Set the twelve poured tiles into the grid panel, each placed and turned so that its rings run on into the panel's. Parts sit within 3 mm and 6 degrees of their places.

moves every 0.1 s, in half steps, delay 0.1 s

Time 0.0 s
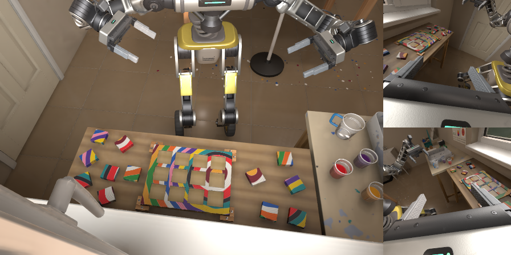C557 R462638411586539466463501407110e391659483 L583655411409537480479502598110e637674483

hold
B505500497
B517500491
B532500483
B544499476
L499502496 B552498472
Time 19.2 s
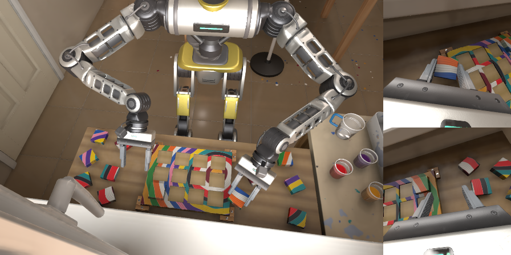C557 R447699338488574434402500518070e398656416 L529702312453570447425500566049e613660386

R432498569500504500500 L415490534500536502500
R432500569 L415492534500536502500
R431500567500504500500 L415492532500538500500
R429502568 L415494534500538500500
R429504568502504500500 L415496534500536500500
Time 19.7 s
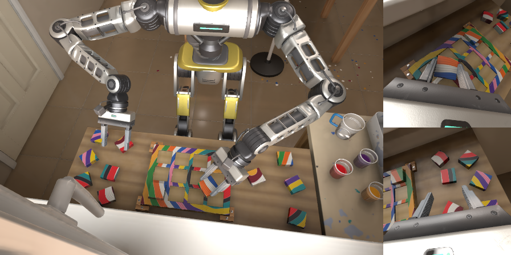C557 R428698357486574434402500521070e386647441 L506700321437570467453499588049e602660379

R432506569502504500500 L417494533498536500500
R433510567500504500500 L419496533498536500500
R443514556 L422498534500536500500
R456516543500502500500 L423498532500536500500
R475518524 L425502532500538500500
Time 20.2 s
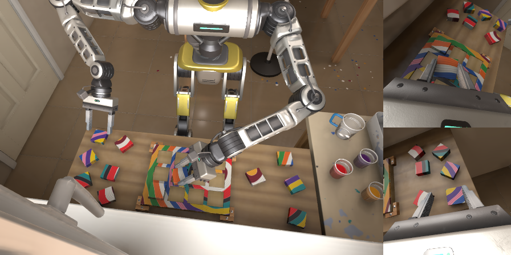C557 R410701374484574435403500524070e386631465 L483699330430570490486500599049e585661374

R492516508 L431504530500536500500
R500510498 L444508525498530500500
R502506498 L459512518498522500500
L478514509
L495514503500502500500
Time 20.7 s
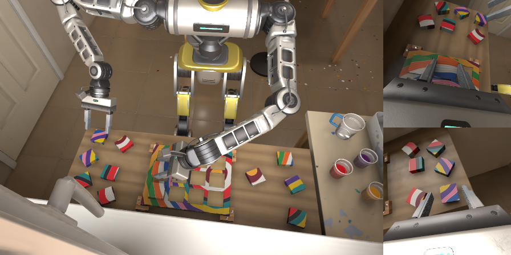C557 R408704376483574435403500524070e386629467 L467701337429570509513500599049e567662372

L502512500
hold
L498502500
hold
hold
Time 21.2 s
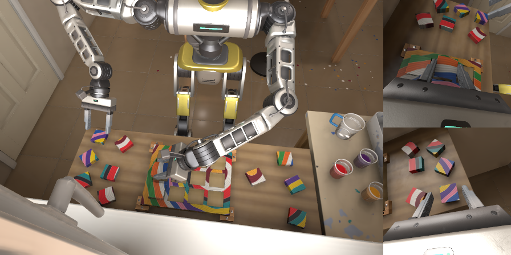C557 R408704376483574435403500524070e386629467 L467703337429570509513500599049e565663373

hold
L503504497
R500502500 L505506495
R496514493 L503508495
R493526487 L500510498
R495530489 L500514500
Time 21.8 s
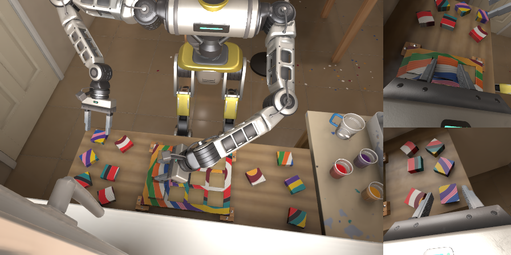C557 R408706375483574435403500524070e386630466 L468704336429570509513500599049e565663373

R498528492 L500516500
R499522496 L500514500
R500512500 L500510500
R500506500
hold
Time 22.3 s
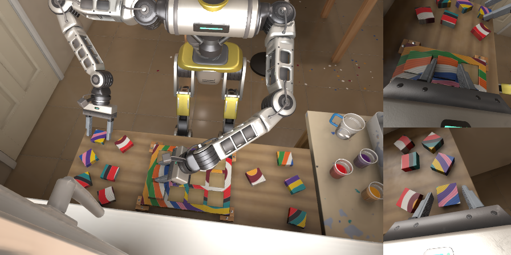C557 R407711373483574435403500524070e385634463 L468707336429570509513500599049e565665374

hold
R498500500500500498460 L500504500500498500510
R498500500500500498460 L500504500500498500505
R500500502500500500460
R502500502500500500490 L500500500
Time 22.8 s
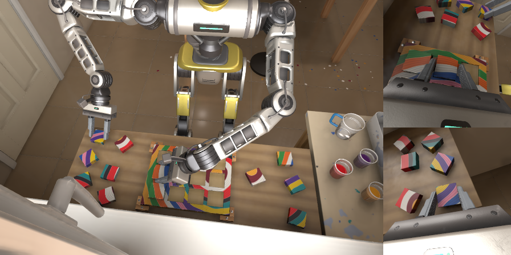C557 R407711373484574435403500524049e385634463 L468708336429570509512500599054e565665374

R500500500500500500490
R500500500500500500490
hold
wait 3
R510486491500496500500 L500482500
R522474481500490500500 L504466499500494498500
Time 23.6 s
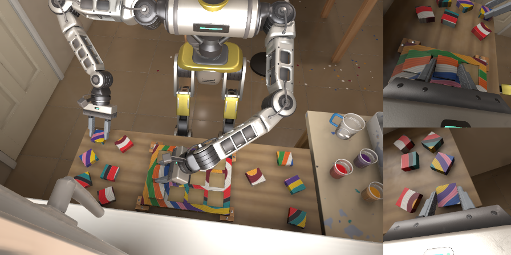C557 R407711373484574435403500524049e385634463 L468708336429570509512500599054e565665374

R538470469498480500500 L520466499500480498500
R551474462498468500500 L539478501500470498516
R558478456500464500500 L556484504500464500500
R559482454500462500500 L567488505502464500500
R561484453498462500500 L576492507502464500500
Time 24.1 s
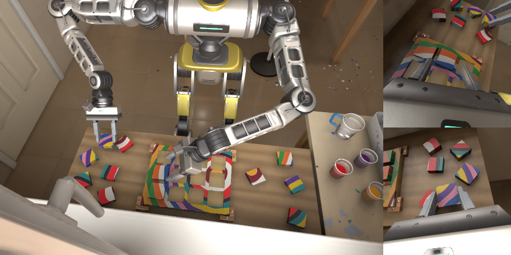C557 R420704363501574433400500499049e385636459 L478700337430571491488501599070e579661373

R562486455498462500500 L580492508502464500500
R562488455500462500500 L584494509502462500500
R562490455500464500500e505524443 L587496511502462500500
R562490455498464500500 L589498510502464498500
R562492455498462502500 L591496510502464498500
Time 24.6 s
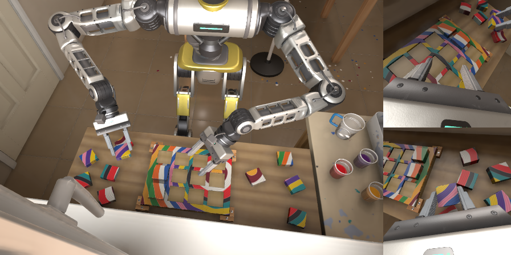C557 R437701351525573437407501464049e385644446 L501699339438571468455500589070e601660379

R562494457500462502500 L593498512502464500500e570494544
R562494457500462500500 L595500511502464500500e566490546
R560494458500462500500 L597500511502462500500e561492550
R558496458500464500500 L597500513502462498500e557492553
R560496458498464500500 L597502513502464498500e554490555
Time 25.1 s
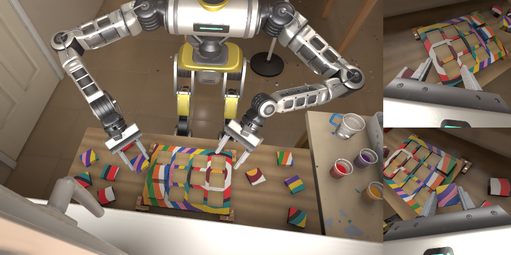C557 R454699339546574450426501433049e390650428 L527698342453572449426500568070e620658392

R560496458498464500500 L597502513500464500500e552482558
R558498458498462500500 L599504512500464500500
R557498460498462500500 L598504515502464500500
R555500461500464502500 L595504513502462500500
R553500461500464502500 L595506513502462498500
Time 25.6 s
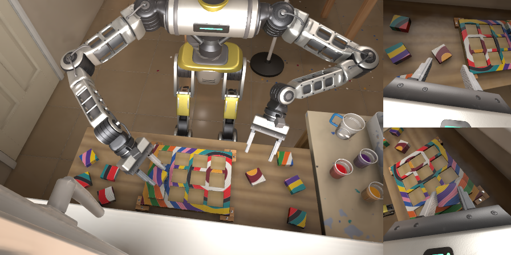C557 R471699328560573469454500411049e401655410 L554699346473573437408499539070e634653408

R551502464498462500500 L591508514502464498500
R548504466498464500500 L585508513502466500500
R539508473498472500500 L570512511502470500500
R530512479500480500500 L553514508500478500500
R516514488500488500500 L528516506500488500500
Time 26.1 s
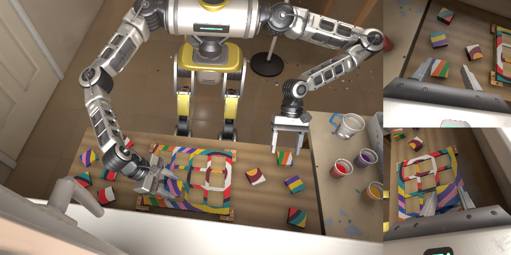C557 R484700319567573489484500401049e420657393 L577701350495574433400500508070e641646421

R503514497 L508514500
R498512500 L500510498
R498508498 L498506500
hold
hold
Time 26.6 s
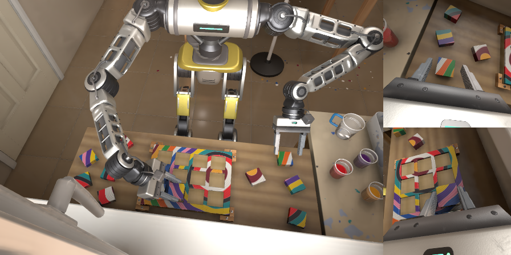C557 R485703318568573491487500401049e424658391 L579704350497574433400500504070e641646423

hold
R498508500500500502500 L499512496
R498518500503500503500 L500526492
R500522500 L498532492
R500518500 L499528496
R500514500 L500520498
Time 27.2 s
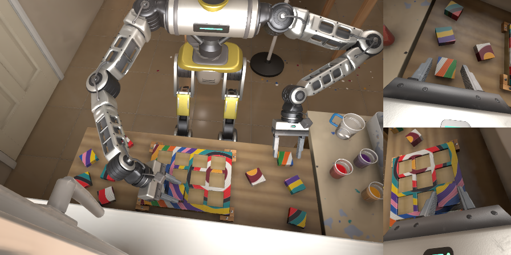C557 R484706318566574492487501401049e426659390 L579708349497574433400500505070e640648421

R500510500 L500512500
L500506500
hold
hold
R500506500498502502511 L500500500500500500460
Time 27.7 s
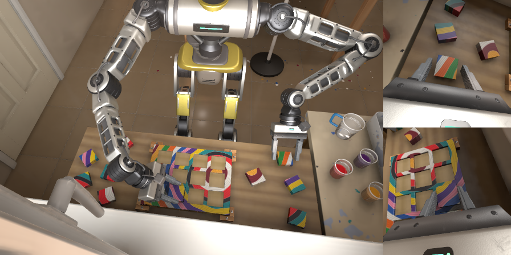C557 R484708318567574492487501401049e426660390 L579712349497574433400500505070e640650421

L500500500500500500460
L500500500502500500460
L500500500500500500490
L500502498500500500490
L500502500500500500490
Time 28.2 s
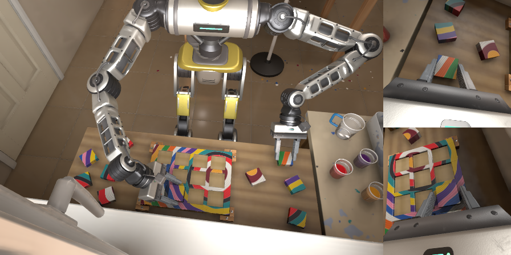C557 R484708318566574491486501401060e425660391 L579712349497574433400500505049e640650421

hold
hold
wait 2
R500482500500502500500 L482490500
R492462502500506500500 L457478502e487514468
R458460516500516500500 L426472501500502500500
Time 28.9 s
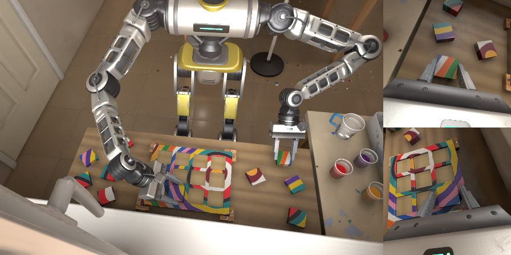C557 R484706318566574491485501401060e425659391 L576710349497574433400500505049e639651420

R423470532500526500510 L406476501
R407480540500530498500 L394480502500502500500
R405486542500526498500 L392482502500504500500
R405492542500524500500 L394484502e411546418
R403496543500524500500 L394486502500502500500e403538424
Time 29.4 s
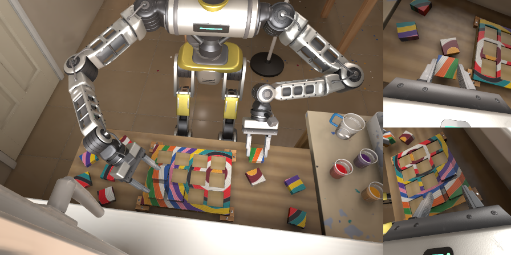C557 R462699327562574475463500407070e405656406 L549704349495574433400500507049e625664401

R401496543500522500500 L392488502500502500500e397534433
R403498543500522500500 L390490505500504500500e393518436
R403500543500522500500 L390490503e392486432
R403500543502522500500 L392492502e393462434
R403500543500522500500 L392492504500504500500e393450445
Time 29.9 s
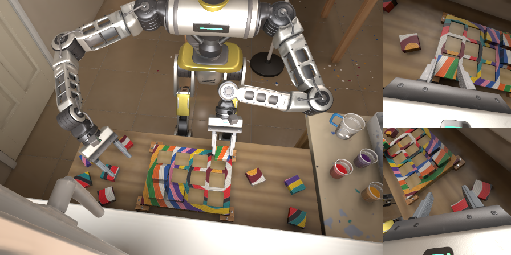C557 R435698339555574462443500418070e390651428 L519701350494574433400500509049e597669381

R401504543500522500500 L392494504e394446457
R401506543500524500500 L392494502500504502500e388438468
R403510541500524500500 L392494502e391436480
R418514535500520500500 L392496504e392454496
R437518529500516500500 L394500504500504500500e400482511
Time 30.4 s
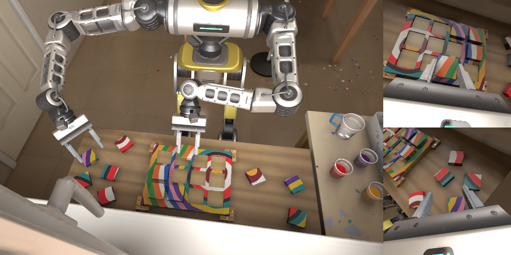C557 R409700350545574450426500433070e385643447 L489700350493574433401500511049e566653370

R467518516500510500500 L410506502e418498517
R491514504 L431510502e439508518
R500510498 L461514501500502502500
L488514501
L500510500
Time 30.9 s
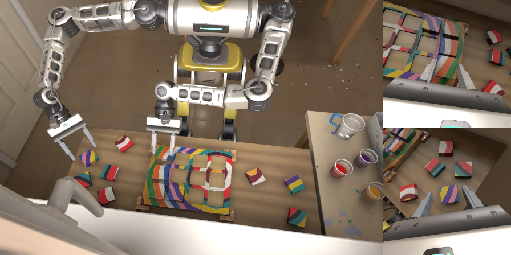C557 R402703353542574448422500437070e385642451 L471702350491574433401500513049e546652373

L502506502
L500504502
L500502500
hold
hold
R503514497 L502506500
